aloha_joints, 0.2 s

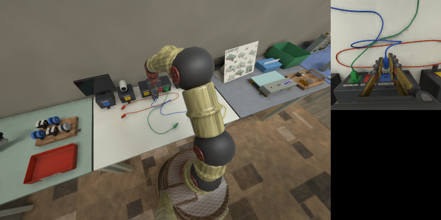R joints -12 18 21 88 0 53 6, 616 129 63, -1 0 -100, -11 99 0, 18. Torso joints 66. Base. Camera 47 178 744, 53 -12 -84, -22 -98 0
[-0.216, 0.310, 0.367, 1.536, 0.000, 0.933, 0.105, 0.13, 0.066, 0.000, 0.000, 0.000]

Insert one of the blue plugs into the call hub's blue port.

[-0.213, 0.330, 0.366, 1.517, 0.002, 0.926, 0.101, 0.07, 0.066, 0.000, 0.000, 0.000]
